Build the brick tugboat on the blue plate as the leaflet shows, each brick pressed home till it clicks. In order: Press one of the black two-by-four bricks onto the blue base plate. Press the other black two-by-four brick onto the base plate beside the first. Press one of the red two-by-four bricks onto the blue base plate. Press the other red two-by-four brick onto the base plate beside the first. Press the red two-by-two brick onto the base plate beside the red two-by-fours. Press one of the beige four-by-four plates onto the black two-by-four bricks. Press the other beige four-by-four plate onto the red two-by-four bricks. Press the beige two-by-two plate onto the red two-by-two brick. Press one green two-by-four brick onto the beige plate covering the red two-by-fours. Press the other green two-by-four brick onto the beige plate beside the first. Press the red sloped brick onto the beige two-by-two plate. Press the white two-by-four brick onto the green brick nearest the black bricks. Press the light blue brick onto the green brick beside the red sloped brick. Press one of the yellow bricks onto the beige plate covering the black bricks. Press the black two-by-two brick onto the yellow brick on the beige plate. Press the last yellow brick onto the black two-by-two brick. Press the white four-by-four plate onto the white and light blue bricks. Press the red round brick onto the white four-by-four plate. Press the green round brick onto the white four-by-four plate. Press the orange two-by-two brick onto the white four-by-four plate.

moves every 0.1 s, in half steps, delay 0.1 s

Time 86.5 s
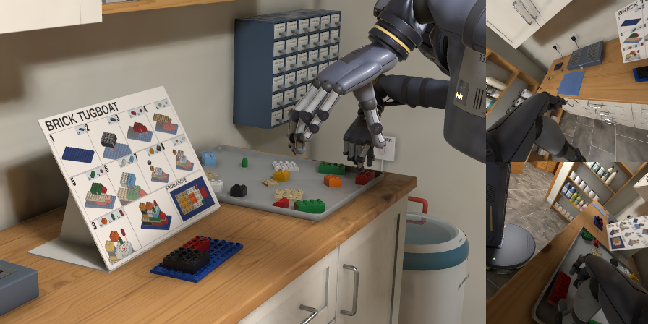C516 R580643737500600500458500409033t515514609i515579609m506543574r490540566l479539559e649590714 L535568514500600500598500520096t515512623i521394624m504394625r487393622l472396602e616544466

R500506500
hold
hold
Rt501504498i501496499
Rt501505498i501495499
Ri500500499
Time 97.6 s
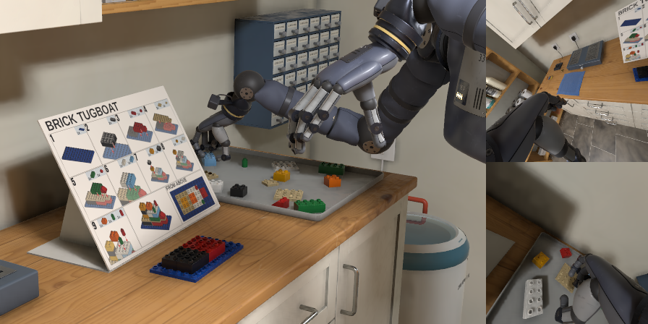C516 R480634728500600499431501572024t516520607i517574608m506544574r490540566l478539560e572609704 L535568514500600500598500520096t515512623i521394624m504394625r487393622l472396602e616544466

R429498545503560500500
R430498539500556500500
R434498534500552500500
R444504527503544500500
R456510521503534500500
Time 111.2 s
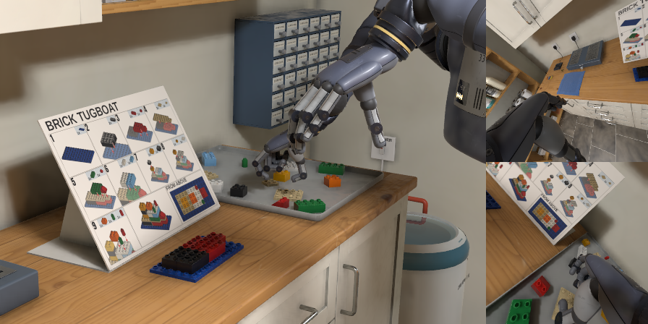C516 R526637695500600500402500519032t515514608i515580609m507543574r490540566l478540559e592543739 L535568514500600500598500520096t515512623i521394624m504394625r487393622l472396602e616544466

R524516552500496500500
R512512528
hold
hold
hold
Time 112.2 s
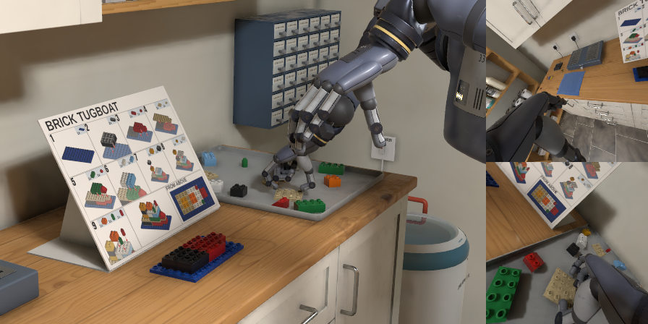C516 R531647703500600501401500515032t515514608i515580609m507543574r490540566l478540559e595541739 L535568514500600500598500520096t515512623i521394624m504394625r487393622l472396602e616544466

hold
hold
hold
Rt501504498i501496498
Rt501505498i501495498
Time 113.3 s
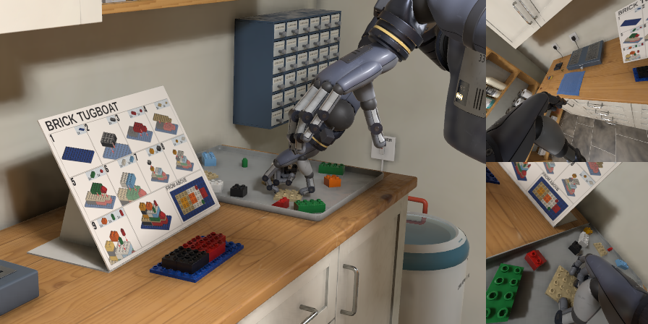C516 R531648702500600500401500515030t516516608i516578608m507543572r490540564l479540557e594542739 L535568514500600500598500520096t515512623i521394624m504394625r487393622l472396602e616544466

Rm500500497r500500497l500500498
Rm500500497l500500498
Rt500512497m500500497r500500497l500501498
hold
Rm500500497r500501497l500501498
R500496500
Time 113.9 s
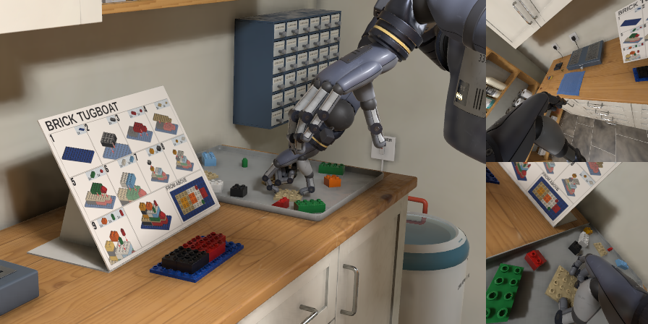C516 R531648702500600500401500515030t516516608i516578608m507543567r491540559l479540554e594542739 L535568514500600500598500520096t515512623i521394624m504394625r487393622l472396602e616544466

R498470497500498500500m500500497l500501498
R494444487500496500500m500501498r499501498l500501498
R480446458500486500500
R467462428500476500500
R455482412500470500500m500501499r500502499
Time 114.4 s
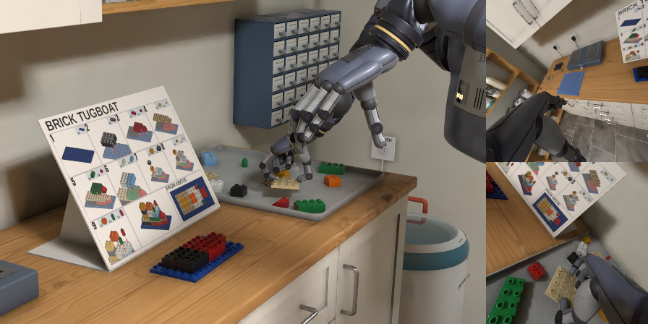C516 R528638696500600500400500508030t516516608i516578608m507544564r490541556l478542551e596539739 L535568514500600500598500520096t515512623i521394624m504394625r487393622l472396602e616544466

R452496407500468500500
R452500407500466500500
R455498407498466501500
R455498407498468501500
R453498406500468500500
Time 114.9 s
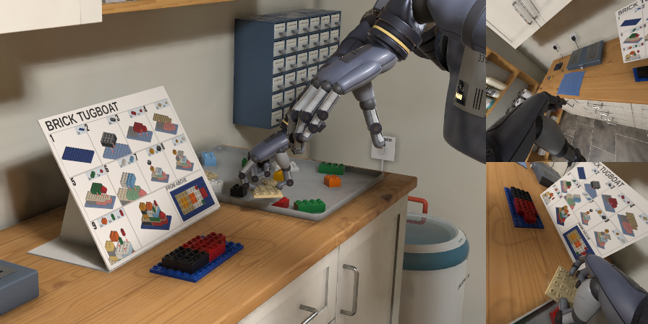C516 R515637671500600500403500477030t516516608i516578608m507545563r490543555l478542551e583553737 L535568514500600500598500520096t515512623i521394624m504394625r487393622l472396602e616544466

R453498406500468500500
R453500406500468500500e430552459
R453500406498468501500
R453498406498468501500
R456498406500468500500
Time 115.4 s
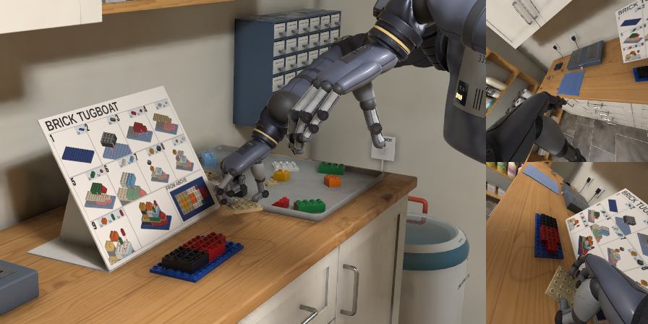C516 R502637645500600500414500449030t516516608i516578608m507545563r490543555l478542551e565569727 L535568514500600500598500520096t515512623i521394624m504394625r487393622l472396602e616544466

R454498407501468502500
R454500407500468503500
R454500407498468501500
R454498407500468500500
R454498407500468500500
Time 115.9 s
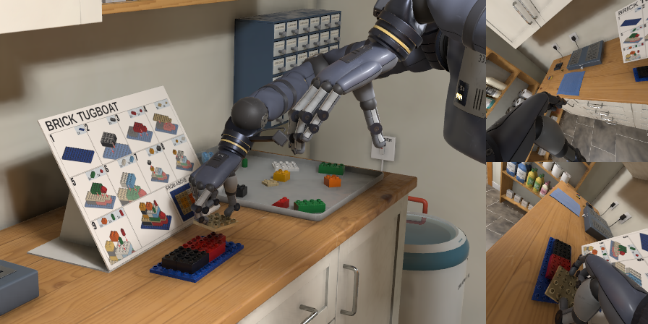C516 R489637617500600500436500424030t516516608i516578608m507545563r490543556l478542551e543578705 L535568514500600500598500520096t515512623i521394624m504394625r487393622l472396602e616544466

R456500409498468501500e446502413
R456502413498470501500
R465508429500476503500
R477516450501482502500
R488510476
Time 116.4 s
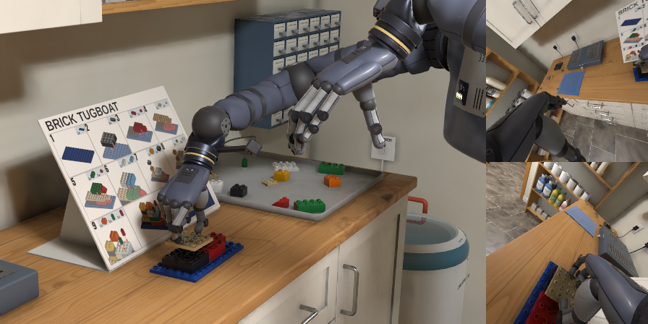C516 R479638597500600500455500411030t516516608i516578608m507545563r490543556l478542551e533579686 L535568514500600500598500520096t515512623i521394624m504394625r487393622l472396602e616544466

R497504495498498501500
hold
hold
hold
hold
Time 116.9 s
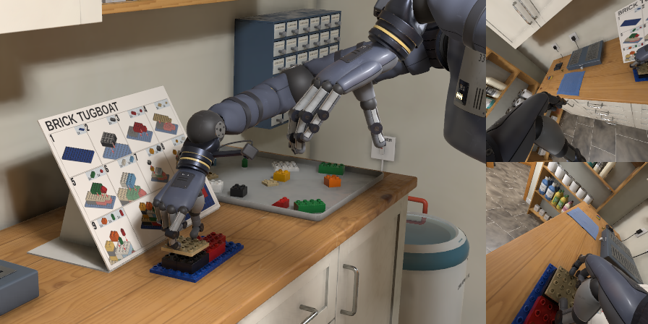C516 R478639596500600500457500409030t516516608i516578608m507545563r490543556l478542551e532580682 L535568514500600500598500520096t515512623i521394624m504394625r487393622l472396602e616544466

R500508500
R500516500500498500500
R500516500
R500512500
R500508500
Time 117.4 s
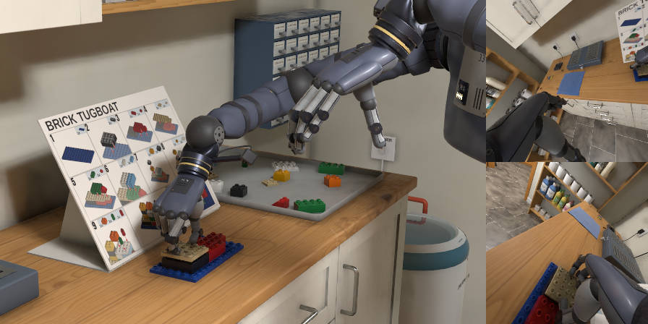C516 R478642596500600500458500409030t516516608i516578608m507545563r490543556l478542551e532581682 L535568514500600500598500520096t515512623i521394624m504394625r487393622l472396602e616544466

hold
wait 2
R500502500
R500500500
R502498499
hold
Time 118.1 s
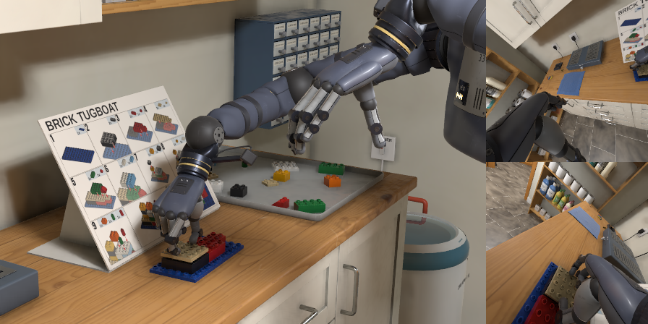C516 R478642596500600500458500409030t516516608i516578608m507545563r490543556l478542551e532581681 L535568514500600500598500520096t515512623i521394624m504394625r487393622l472396602e616544466

R500502500
R500506500
hold
R500506500
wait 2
R500502500
R500500500
R501498502
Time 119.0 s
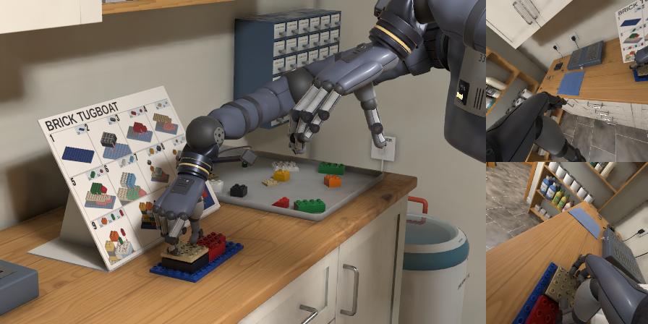C516 R478642596500600500458500409030t516516608i516578608m507545563r490543556l478542551e532582681 L535568514500600500598500520096t515512623i521394624m504394625r487393622l472396602e616544466

hold
R500502500
R500506500
hold
R500506500
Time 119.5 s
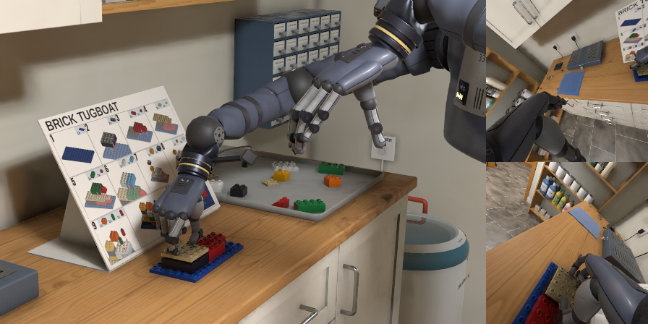C516 R478642596500600500458500409030t516516608i516578608m507545563r490543556l478542551e533582681 L535568514500600500598500520096t515512623i521394624m504394625r487393622l472396602e616544466

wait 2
R501518502503500498500t501506499i501494499
R501530502508500497500t500499500i500499500
R504540502509500496500i500501503
R502548503511500495500t499499501i499502504
R503554505511500492500t500499501
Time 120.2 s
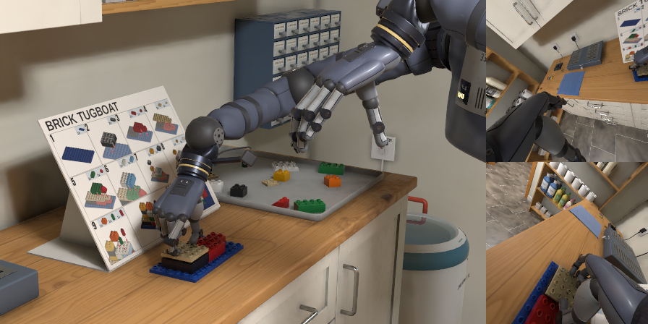C516 R478642596500600503458503409031t516515607i516578607m507545563r490543556l478542551e532581679 L536568514500600500598500520096t515512623i521394624m504394625r487393622l472396602e616544466

R505558507
R506560508502498496500i499503506
R506558508496498501500i499504507
R506560508491500501500i499505507
R506560508490500502500i499506507
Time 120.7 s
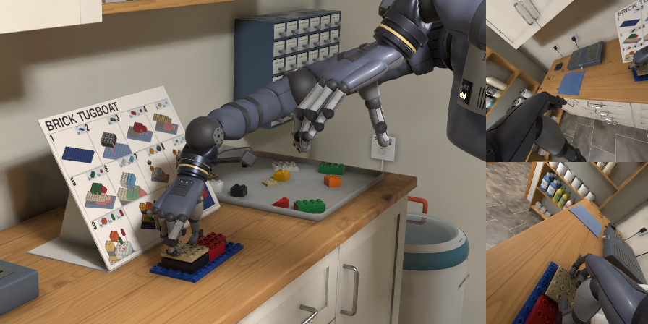C516 R478642595499600500458499409031t515515607i516577608m507545563r490543556l478542551e533583681 L537568514499600500598501520096t515512623i521394624m504394625r487393622l472396602e616544466

R503562508494498499500t500499502i499506507
Rt501497502i499506506
Ri499507505
Rt501497503
Rt501497503i499508505
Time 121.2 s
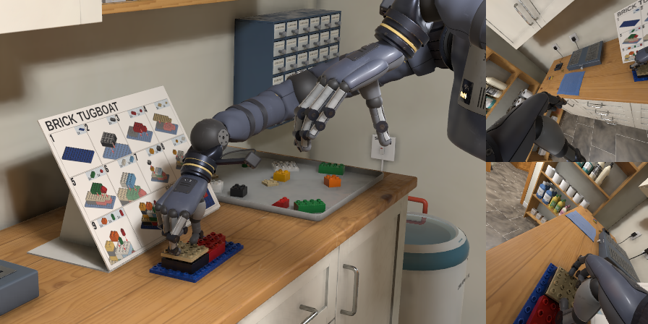C516 R478642595496600494458493410030t515516607i516577611m507545563r490543556l478542551e534584683 L537568514499600500598501520096t515512623i521394624m504394625r487393622l472396602e616544466

Rt501496503i499509505
R502560503t501500501i499505502m500498511r500497510l501497509
R501544502510500493500t501505500i500497500m500498509r500497509l501498507e497500492
R501526502513500491500t501510499i501492498m500499505r500499504l501499503
R500514500t502511498i502489498m500500497r500500497l500500498
R500508500i501490498m500500497r500500497l501500498
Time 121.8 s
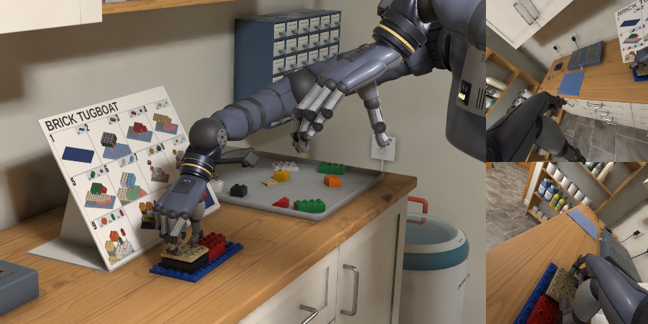C516 R478642596498600498458497409030t515516607i516578609m507543571r490540563l479540557e533582682 L536568514500600500598500520096t515512623i521394624m504394625r487393622l472396602e616544466

R501506502m500500497r500500497l500500498
Rt501512497m500500497r500501497l501501498
Rt501512496i502489495
Rm500500497r500501498l500501498
hold
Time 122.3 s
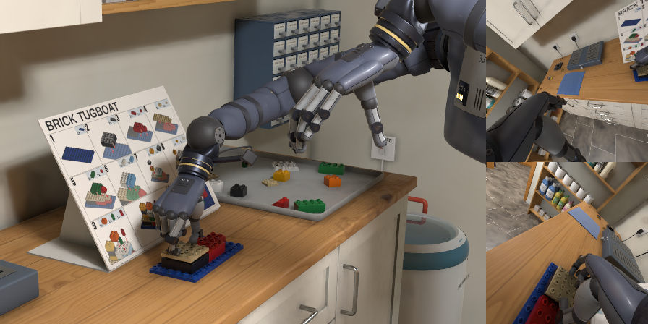C516 R478642596500600499458499409029t515517607i516578609m507543566r490541558l479540553e532581682 L535568514500600500598500520096t515512623i521394624m504394625r487393622l472396602e616544466

hold
R500500500m500501499r499501498l500501499
R500498500
R499496498
hold
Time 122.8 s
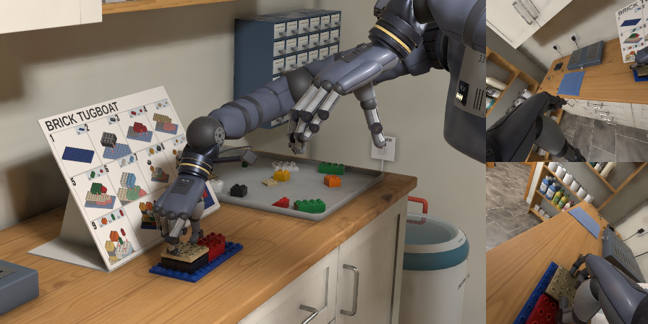C516 R478642596500600500458500409029t516518607i516579608m507544563r490542556l478542552e532581682 L535568514500600500598500520096t515512623i521394624m504394625r487393622l472396602e616544466

R502502499
R503508500
hold
hold
R500502500
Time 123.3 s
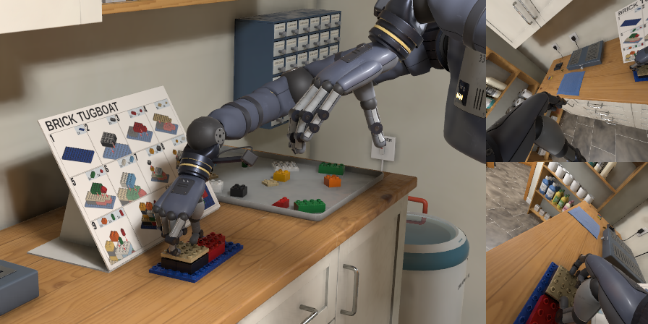C516 R478642596500600500458500409029t516518607i516579608m507544563r490542556l478542551e532581682 L535568514500600500598500520096t515512623i521394624m504394625r487393622l472396602e616544466

R500498500
R500496500
R498498501500498500500
R498502501
R500506500
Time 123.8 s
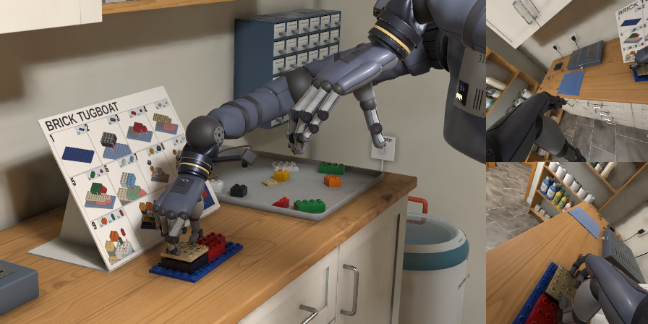C516 R478642596500600500458500409029t516518607i516579608m507544563r490542556l478542551e532581682 L535568514500600500598500520096t515512623i521394624m504394625r487393622l472396602e616544466

R502506499
hold
hold
R501500502
R501498502
R500496500
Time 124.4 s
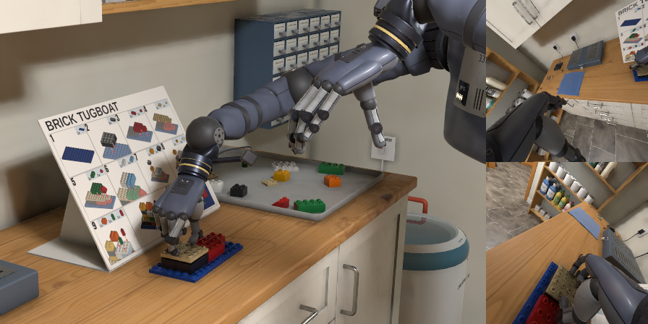C516 R478642596500600500459500409029t516518607i516579608m507544563r490542556l478542551e532582682 L535568514500600500598500520096t515512623i521394624m504394625r487393622l472396602e616544466

R500498500500498500500
R500502500
R500508500
hold
hold
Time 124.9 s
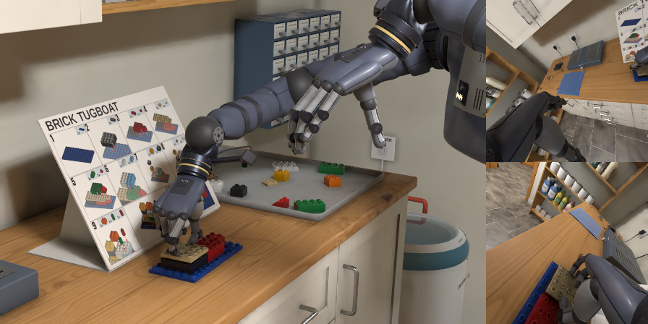C516 R478642596500600500459500409029t516518607i516579608m507544563r490542556l478542551e532582681 L535568514500600500598500520096t515512623i521394624m504394625r487393622l472396602e616544466

R501516502503500498500t500508498i502490498m500501499r500501500
R502526503508500497500t500503499i501496499m500501500r500501500
R502536503511500495500t500499500i500501502m500499500r500499500
R503546505513500494500t500498501i500502504m500499501r500499500
R505550507513498494500i499502505
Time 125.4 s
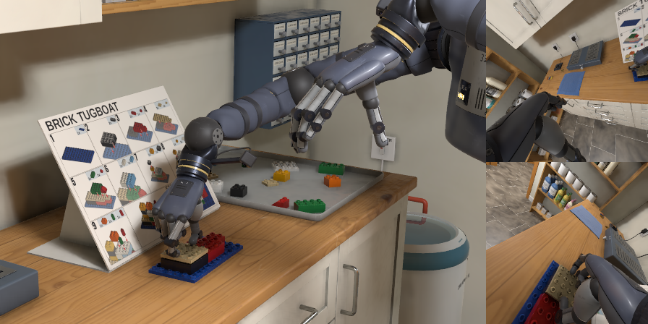C516 R478643595501600503459503409030t516517607i516579606m507544563r490542556l478542551e532581679 L536568514500600500598500520096t515512623i521394624m504394625r487393622l472396602e616544466

R505554507510498493500
R506554508502500496500i499503505
R506554508493500500500t499499501i499504506
R506554508490498502500i499504507
R506552508490498502500t500499502i499505507
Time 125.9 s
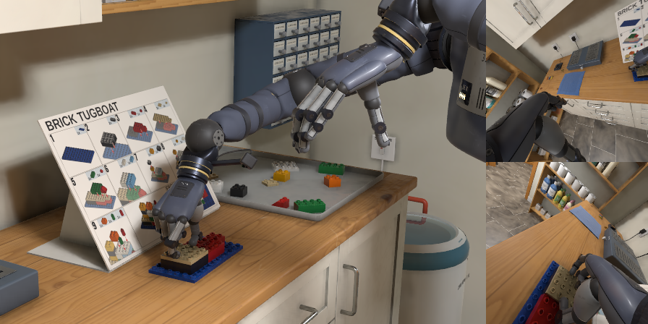C516 R478643595498600498459497409029t516517607i516579609m507544564r490542556l478542551e533583681 L536568514500600500598500520096t515512623i521394624m504394625r487393622l472396602e616544466

Ri499506506
Rt500498502i499507505
Ri499507505
Rt500498503i499508505
Rt500497503i499509505
Ri499510505
Rt500495505i499513507
R502544506t499494505
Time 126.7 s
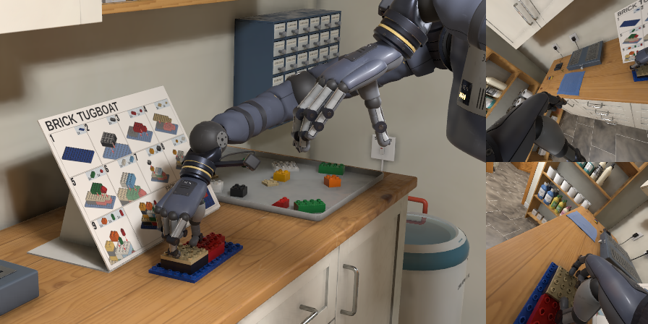C516 R478643595496600494459493409029t515517607i515578611m507544564r490542556l478542551e534584682 L536568514499600500598501520096t515512623i521394624m504394625r487393622l472396602e616544466

R502534506510498493500t499493505i499514507
R501528504511500492500t500492504
R500520503513500494500t500491503i500515504
R501504502e493486493
R500492500t500500499i499514502e493484497
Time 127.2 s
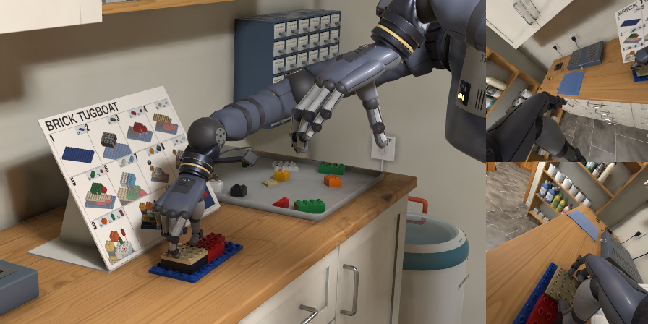C516 R478642596498600497459497409036t515512612i516580615m507544564r490542556l478542551e533583682 L536568514500600500598500520096t515512623i521394624m504394625r487393622l472396602e616544466

R496488498t500502500i500501499m500500501r500500501l500499501e493486497
Rt500503499i500491495m500499505r500500503
Ri500489495m500499507r500499504l501497503
Rm500499507r500499507l501498505
R500498500i500497499m500501505l500500504
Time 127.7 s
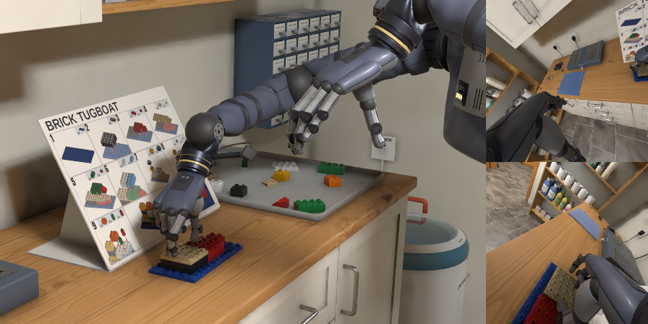C516 R478640596500600500459500409036t515513612i515585613m507543568r490541559l478540553e532580682 L535568514500600500598500520096t515512623i521394624m504394625r487393622l472396602e616544466

Rm500501504l500500503
R505490511500504500500t500501500i501497500r500500503l500500503
R516474530500512500500t500504500i501494499m499500500r500500501l501500501
R532470556500522500500t500501500i500498500m500500501r500500502l501500502
R545482581500530500500t500504499i500496499m500500499r500500499l501500500
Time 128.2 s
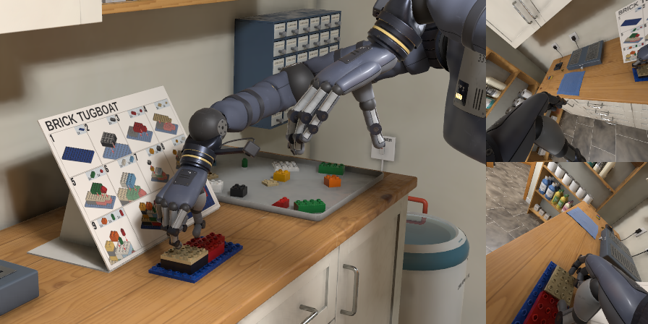C516 R480636600500600500454500411031t515515611i516578612m506544574r490541565l479539558e535578690 L535568513500600500598500520096t515512623i521394624m504394625r487393622l472396602e616544466

R552498598499536498500t500506499i500494499m500500497r500500497l500500498
R551502601499540498500t501507499i501493498r500500497l501500497
R550502599500540500500t501497498i500504498m500500501r500500502l500500501
R548502600500540500500t500497498i500504498r500500502
R545502603500540497500t499494498i499507499m500500503r500500502l500500502
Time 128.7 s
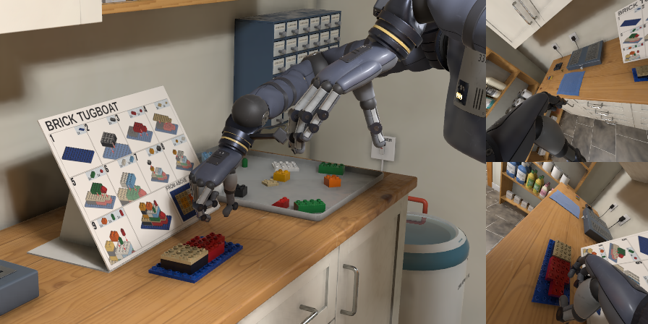C516 R492635624499600500429499430023t516520610i516573610m506544571r490540563l479539557e548576711 L535568514500600500598500520096t515512623i521394624m504394625r487393622l472396602e616544466

R541502603500542497500t500497499r500500501l500500501
R538502606502542499500
R533502606500542500500t500499500
R527502608500542500500
R523502609502544499500
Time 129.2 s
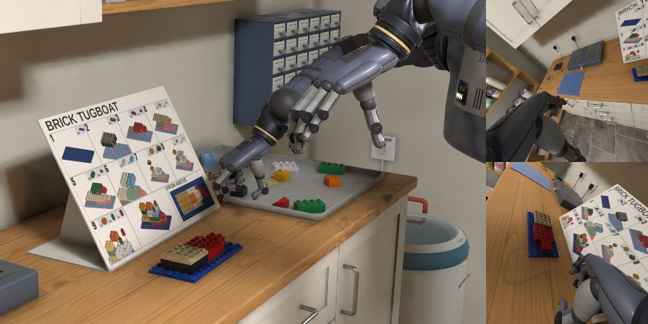C516 R503635652499600500407499463032t516514608i515580609m506544574r490540566l479539559e567568729 L535568514500600500598500520096t515512623i521394624m504394625r487393622l472396602e616544466

R515502609502544499500
R507502610500544500500
R498502612500544500500
R490502612502544499500
R482502610502544499500
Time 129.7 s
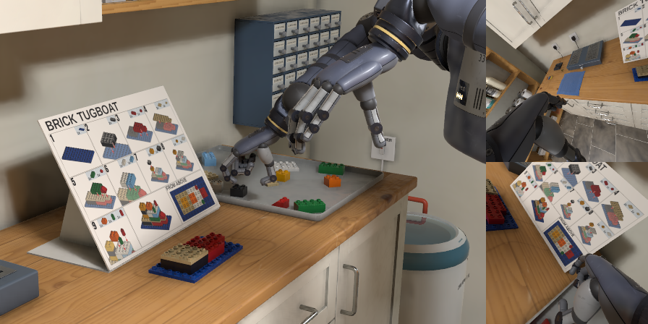C516 R507636682499600500400499504033t515514608i515580609m506544574r490540566l479539559e581555737 L535568514500600500598500520096t515512623i521394624m504394625r487393622l472396602e616544466

R471502608500544500500
R463502604500542500500
R456502601500540500500
R447500598500538500500
R440500596502538499500
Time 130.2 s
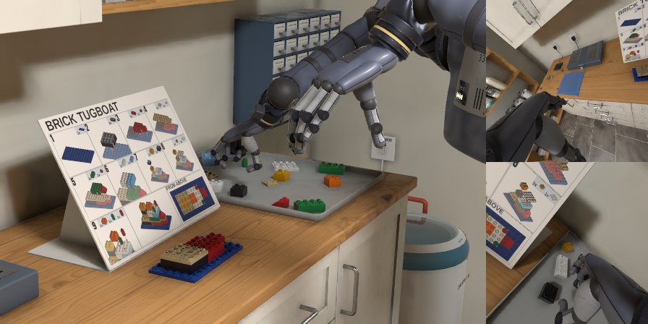C516 R499636712500600500410500543033t515514608i515580609m506544574r490540566l479539559e584552738 L535568514500600500598500520096t515512623i521394624m504394625r487393622l472396602e616544466

R436502589502536499500
R431502583501534502500e456532482
R436506572501528502500e451532478
R447514554503522500500
R469518532502514499500
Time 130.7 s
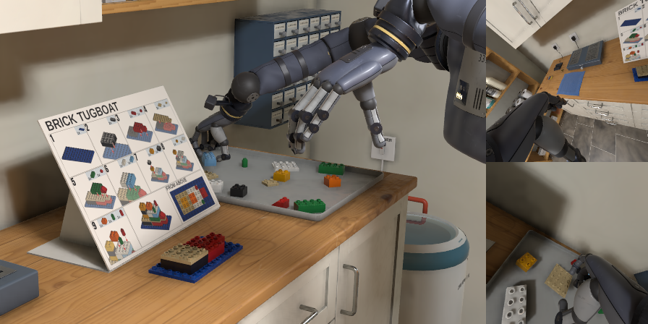C516 R481637735500600499428500569033t515514608i515580609m506544574r490540566l479539559e574560734 L535568514500600500598500520096t515512623i521394624m504394625r487393622l472396602e616544466

R486508512
hold
hold
hold
R502522499501498502500
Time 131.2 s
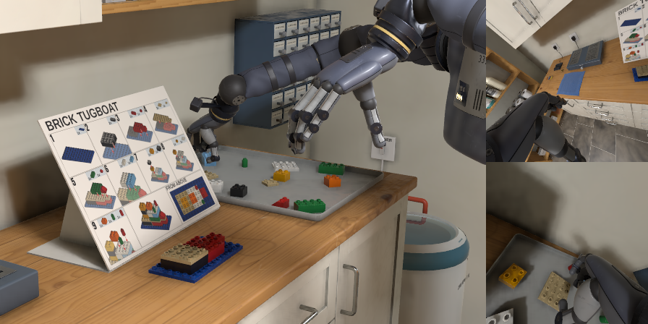C516 R477639740500600500432500574033t515514608i515580609m506544574r490540566l479539559e570563731 L535568514500600500598500520096t515512623i521394624m504394625r487393622l472396602e616544466

R503542498
R503546498
R502534499
R502520499
hold
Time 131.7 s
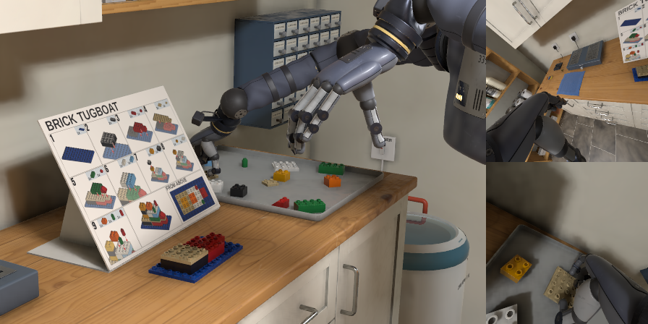C516 R478648739500600500432500573033t515514608i515580609m506544574r490540566l479539559e569567730 L535568514500600500598500520096t515512623i521394624m504394625r487393622l472396602e616544466

hold
hold
Rt501504499i501495499
Rt501505498
Ri500500499
Rt500501500i500499500
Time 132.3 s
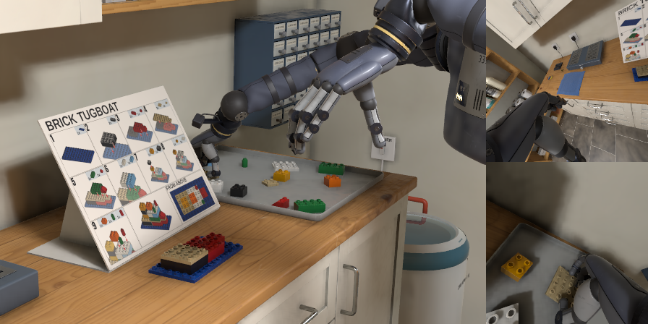C516 R478648739500600500432500573030t516516607i516578608m506544574r490540566l479539559e569567730 L535568514500600500598500520096t515512623i521394624m504394625r487393622l472396602e616544466

Rt500505500i501493499m500500498r500500498l500500498
Rt500508499i502488497m500500497r500500497l501500497
Rt501511498i502488496m500500497
Ri502489497m500500497r500500497l501501497
Rm500500497r500500497
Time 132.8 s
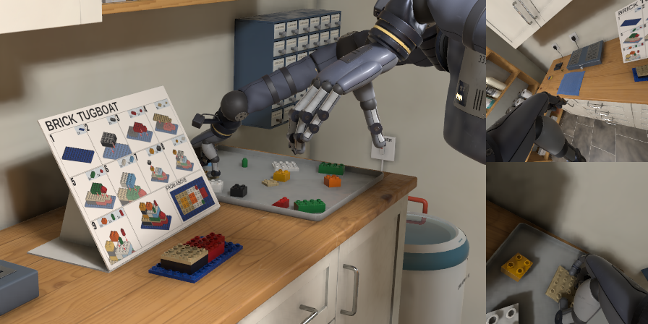C516 R478648739500600500432500573030t516516608i516578608m506544571r490540563l479539557e569567730 L535568514500600500598500520096t515512623i521394624m504394625r487393622l472396602e616544466

Rm500500497l500500498
Rm500500497r500500497l500500498
hold
Rm500500497r500501497l500501498
R500494500
R502468496m500500497r500501498l500501498
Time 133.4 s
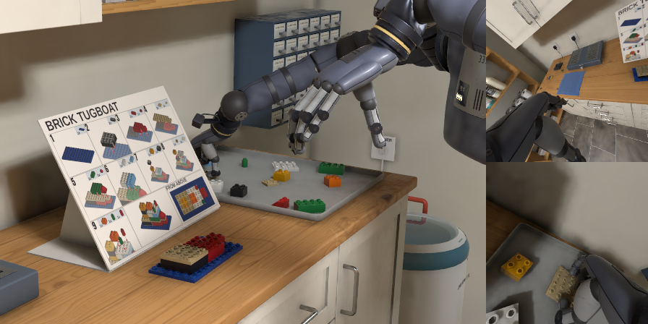C516 R478648739500600500432500573030t516516608i516578609m506544566r490541558l479540553e569567730 L535568514500600500598500520096t515512623i521394624m504394625r487393622l472396602e616544466

R509444489500498500500
R532446465500496500500
R555462439500496500500m500501499r499501499l500501499
R566480424500494500500
R566494417500492500500
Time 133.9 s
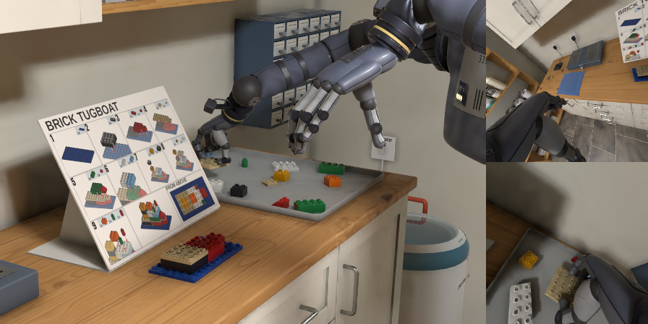C516 R486637730499600501430499571030t516516608i516578609m506544563r490542557l478541551e575560734 L535568514500600500598500520096t515512623i521394624m504394625r487393622l472396602e616544466

R563502412499492498500
R557502411499492498500
R552500407499492498500
R545498405499492498500
R540500401499492498500
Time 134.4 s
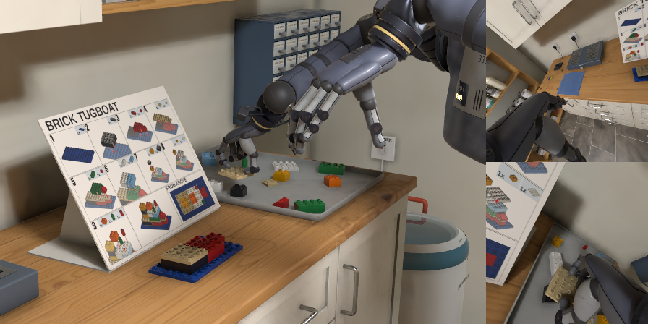C516 R503637703499600500424499565030t516516608i516578609m506545563r490542556l478542551e579558736 L535568514500600500598500520096t515512623i521394624m504394625r487393622l472396602e616544466

R535500400500492500500
R526500398500492500500
R518500397499492498500e451546468
R509500394499492498500e442550460
R503498393500490500500e438554450
